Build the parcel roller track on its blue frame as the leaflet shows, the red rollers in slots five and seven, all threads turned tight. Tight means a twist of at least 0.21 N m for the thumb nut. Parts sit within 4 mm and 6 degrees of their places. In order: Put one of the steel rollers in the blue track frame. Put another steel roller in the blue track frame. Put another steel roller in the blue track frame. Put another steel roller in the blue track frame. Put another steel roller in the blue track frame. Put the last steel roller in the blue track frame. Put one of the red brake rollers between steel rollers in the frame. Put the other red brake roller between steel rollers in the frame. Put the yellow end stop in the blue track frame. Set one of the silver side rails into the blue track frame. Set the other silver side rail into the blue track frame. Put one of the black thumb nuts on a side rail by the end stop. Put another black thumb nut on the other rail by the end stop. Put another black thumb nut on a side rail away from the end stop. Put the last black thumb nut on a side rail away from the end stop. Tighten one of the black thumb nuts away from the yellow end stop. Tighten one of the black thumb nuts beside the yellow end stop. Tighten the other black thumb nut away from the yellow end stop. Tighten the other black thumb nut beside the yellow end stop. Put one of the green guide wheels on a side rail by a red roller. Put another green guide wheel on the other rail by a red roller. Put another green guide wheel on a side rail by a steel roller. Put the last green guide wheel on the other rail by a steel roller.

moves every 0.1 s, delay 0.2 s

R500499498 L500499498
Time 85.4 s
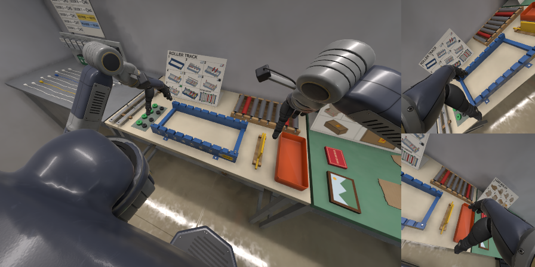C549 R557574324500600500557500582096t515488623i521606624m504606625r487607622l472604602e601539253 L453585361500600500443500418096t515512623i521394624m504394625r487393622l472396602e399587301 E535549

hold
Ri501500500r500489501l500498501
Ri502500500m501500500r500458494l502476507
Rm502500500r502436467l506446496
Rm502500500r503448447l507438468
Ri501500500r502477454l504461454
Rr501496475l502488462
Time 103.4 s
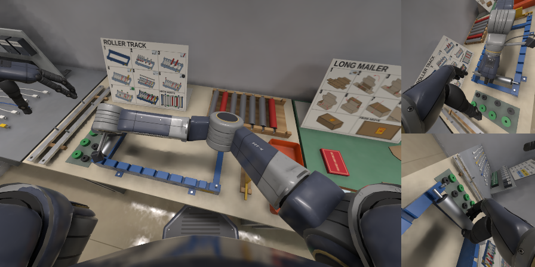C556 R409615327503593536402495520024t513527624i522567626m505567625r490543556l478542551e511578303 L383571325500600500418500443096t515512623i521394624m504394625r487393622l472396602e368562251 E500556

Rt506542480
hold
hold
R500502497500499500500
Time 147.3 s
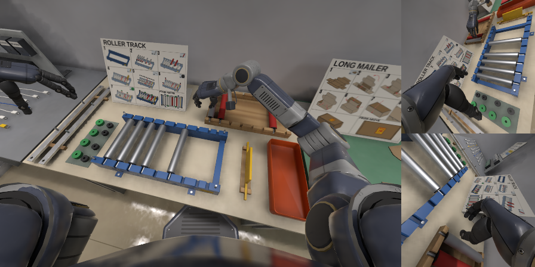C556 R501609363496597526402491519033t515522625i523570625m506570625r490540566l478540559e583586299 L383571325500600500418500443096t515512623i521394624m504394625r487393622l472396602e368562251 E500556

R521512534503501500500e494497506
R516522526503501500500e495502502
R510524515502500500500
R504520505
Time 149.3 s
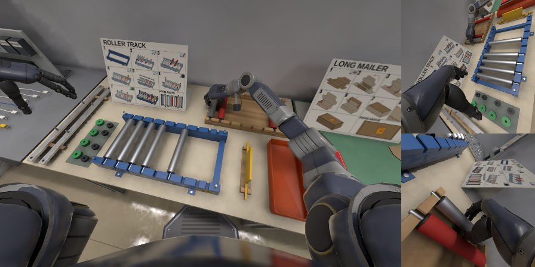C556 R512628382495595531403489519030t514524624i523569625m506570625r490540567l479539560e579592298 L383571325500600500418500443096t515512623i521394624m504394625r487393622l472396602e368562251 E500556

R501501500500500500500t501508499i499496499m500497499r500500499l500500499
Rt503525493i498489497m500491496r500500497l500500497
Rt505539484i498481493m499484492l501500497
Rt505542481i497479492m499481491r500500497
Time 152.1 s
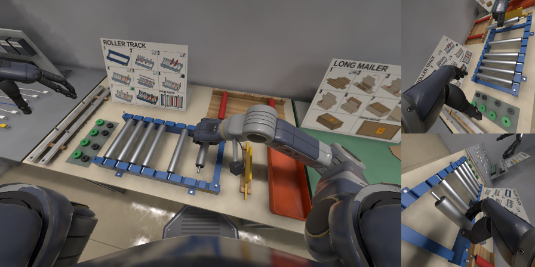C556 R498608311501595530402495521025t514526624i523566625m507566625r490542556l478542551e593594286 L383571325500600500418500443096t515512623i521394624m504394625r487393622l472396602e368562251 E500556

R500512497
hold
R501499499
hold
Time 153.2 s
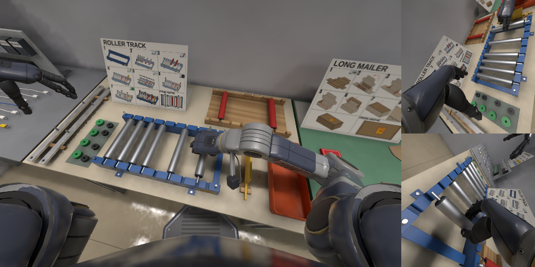C556 R498615307501596530402495521025t514526624i523566625m507566625r490542556l478542551e593599280 L383571325500600500418500443096t515512623i521394624m504394625r487393622l472396602e368562251 E500556

hold
R500500497501500500500
R499503496502500499500
R500508496
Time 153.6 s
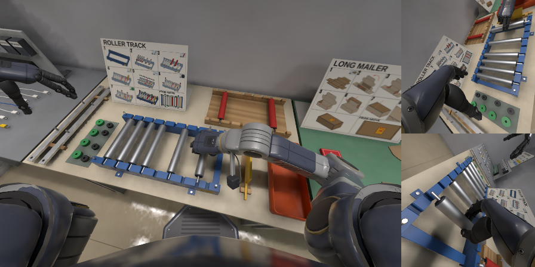C556 R498616307501596530402495521025t514526624i523566625m507566625r490542556l478542551e593599280 L383571325500600500418500443096t515512623i521394624m504394625r487393622l472396602e368562251 E500556

R501512498501500500500
R501514499
R501512499
R501506499
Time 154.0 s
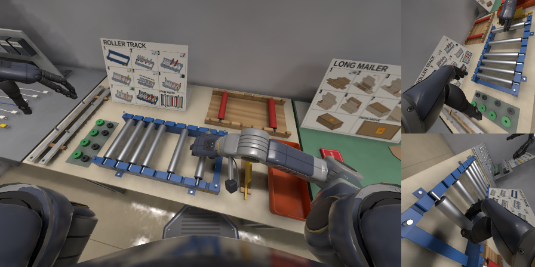C556 R498619306502595531402495521025t514526624i523566625m507566625r490542556l478542551e593601278 L383571325500600500418500443096t515512623i521394624m504394625r487393622l472396602e368562251 E500556

R501501499
hold
hold
Re504493505
Re510481513
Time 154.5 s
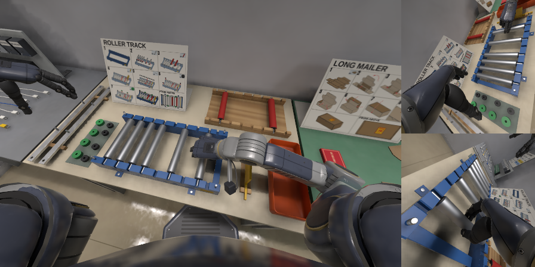C556 R498622306502595532402495521025t514526624i523566625m507566625r490542556l478542551e594602275 L383571325500600500418500443096t515512623i521394624m504394625r487393622l472396602e368562251 E500556

Re512472517
Re511469518
Re509468518
Re507468517
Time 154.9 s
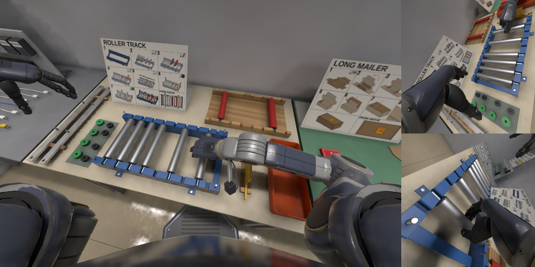C556 R498622306502595532402495521025t514526624i523566625m507566625r490542556l478542551e597595280 L383571325500600500418500443096t515512623i521394624m504394625r487393622l472396602e368562251 E500556

Re505469515
Re503478510
hold
hold
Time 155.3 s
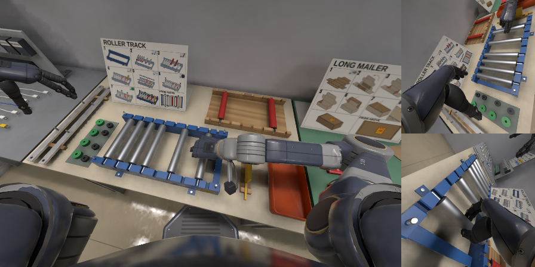C556 R498622306502595532402495521025t514526624i523566625m507566625r490542556l478542551e600581287 L383571325500600500418500443096t515512623i521394624m504394625r487393622l472396602e368562251 E500556

Rt504538484i498481494m498483493r500501500
Rt501518495i500491498m499492498
Rt500499500i500501500m501500500r500499500
R501498500t500498500i500502500m501501500r500499500
R501487500t500497500i499503500m501503500
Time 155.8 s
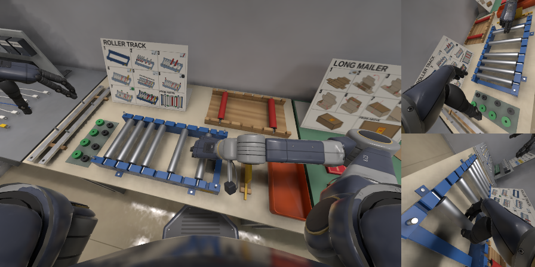C556 R497622306502595532402495521025t514526624i524567626m506566625r490543556l478542551e600579288 L383571325500600500418500443096t515512623i521394624m504394625r487393622l472396602e368562251 E500556

R503475501t500497500i499503500m500503500
R513469507t500496500i500502500r500500501l500499501
R524471515499499501500t501499500r500498503
R535482522498500502500r500499506l501498505
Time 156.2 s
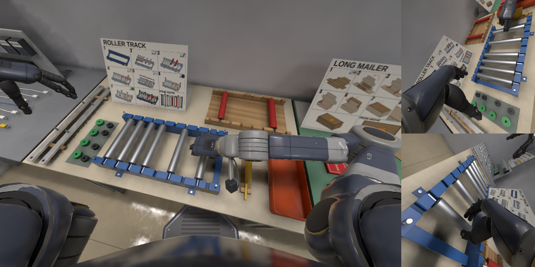C556 R498617306502595532402495521031t514523624i523570626m507569625r490542556l478542551e600576290 L383571325500600500418500443096t515512623i521394624m504394625r487393622l472396602e368562251 E500556

R541493527498500502500m499500500l500499503
R543499529498500501500t501501500r500500503l501498504
R543500529498500501500r500500502l501498503
R543500529498499501500t500501500r500500502l501499503
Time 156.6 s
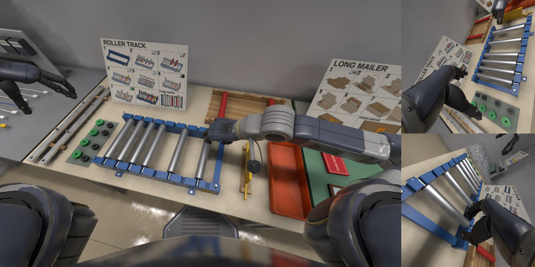C556 R512609316500596530402494520034t515522624i523571626m507570626r490540561l478540555e612566277 L383571325500600500418500443096t515512623i521394624m504394625r487393622l472396602e368562251 E500556

R543500529498499501500r500500502
R542500528498500501500r500500502e503507487
R542500528498500501500r500500502l500500501e501505493
R543500528498499501500e499505499
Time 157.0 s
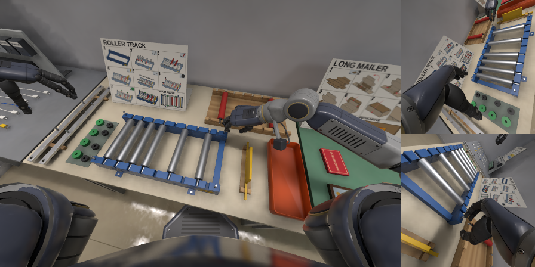C556 R530609329498596526402493520033t515523624i523571626m506571626r490540564l479538558e617568264 L383571325500600500418500443096t515512623i521394624m504394625r487393622l472396602e368562251 E500556

R543500529498499501500e498506503
R543500529498500501500l500501501e497503508
R542500528498500501500e497499510
R542499529e495498515
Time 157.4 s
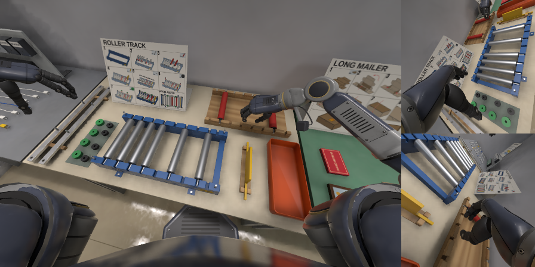C556 R549609342496597523402491520033t515523624i523571626m506571626r490540566l479538559e617570263 L382571325500600500418500443096t515512623i521394624m504394625r487393622l472396602e368562251 E500556

R543499529499500500500e494497518
R543500528498500501500e492495523
R541502528498500501500e490493525
R535512524
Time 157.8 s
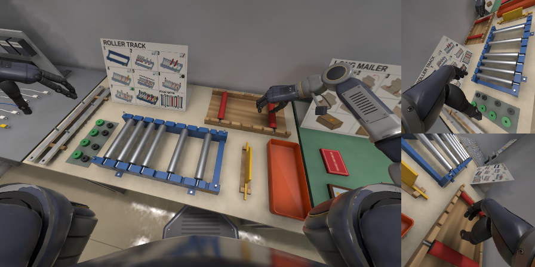C556 R568609355494598521402490520033t515523624i523571626m506571626r490540566l479539560e615570268 L382571325500600500418500443096t515512623i521394624m504394625r487393622l472396602e368562251 E500556

R528521519499500500500
R517524511
R507521503
R502512499
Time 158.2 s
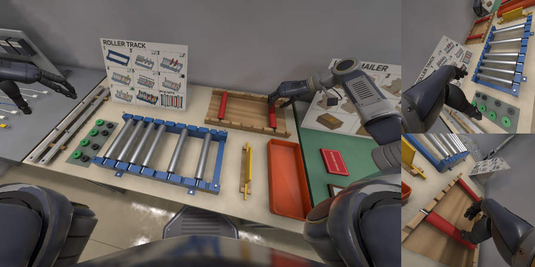C556 R583614365492598518403489519033t515523624i523571626m506571626r490540566l479539560e610569279 L382571325500600500418500443096t515512623i521394624m504394625r487393622l472396602e368562251 E500556

hold
R500500499
hold
hold
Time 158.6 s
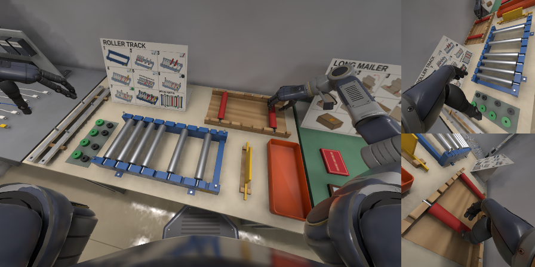C556 R585620366492598518403489520033t515523624i523571626m506571626r490540566l479539560e609572280 L382571325500600500418500443096t515512623i521394624m504394625r487393622l472396602e368562251 E500556

hold
hold
R499499499
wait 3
R500509499
R500518498500501501500
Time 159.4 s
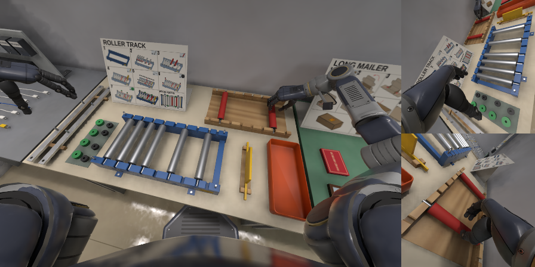C556 R585620366493598518403489520033t515523624i523571626m506571626r490540566l479539560e609572280 L382571325500600500418500443096t515512623i521394624m504394625r487393622l472396602e368562251 E500556

R500519498
R501515499e498503502
R500508499e499500503
R500502499
